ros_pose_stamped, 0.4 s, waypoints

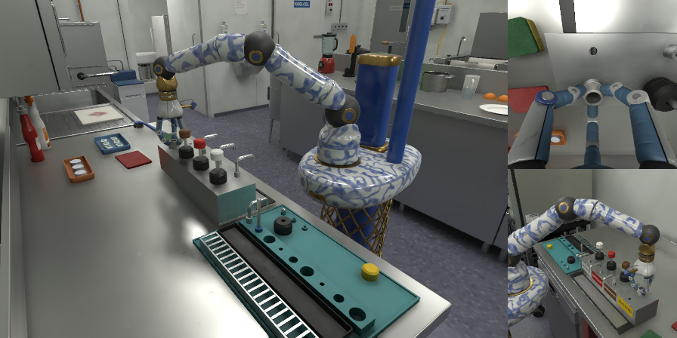R 423 -455 1028, 1 0 -100, 66 76 1, 26, tips 0 -20 146, 19 11 147, -18 11 147. Base. Camera 993 511 1429, -64 -63 -43, -70 72 -1
pose: {position: {x: 0.4235, y: -0.4553, z: 1.0277}, orientation: {x: 0.350, y: 0.937, z: 0.003, w: 0.003}}
gripper: {position: 0.0256}
thumb: {thumb_x: 0.0000, thumb_y: -0.0196, thumb_z: 0.1464}
index: {index_x: 0.0187, index_y: 0.0109, index_z: 0.1465}
middle: {middle_x: -0.0181, middle_y: 0.0110, middle_z: 0.1467}
base: {forward: 0.0000, left: 0.0000, turn_left: 0.000}

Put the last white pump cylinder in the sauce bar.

pose: {position: {x: 0.4236, y: -0.4555, z: 1.0272}, orientation: {x: 0.350, y: 0.937, z: 0.002, w: 0.003}}
gripper: {position: 0.0324}
thumb: {thumb_x: 0.0000, thumb_y: -0.0227, thumb_z: 0.1465}
index: {index_x: 0.0221, index_y: 0.0133, index_z: 0.1467}
middle: {middle_x: -0.0212, middle_y: 0.0134, middle_z: 0.1469}
base: {forward: 0.0001, left: -0.0001, turn_left: 0.000}
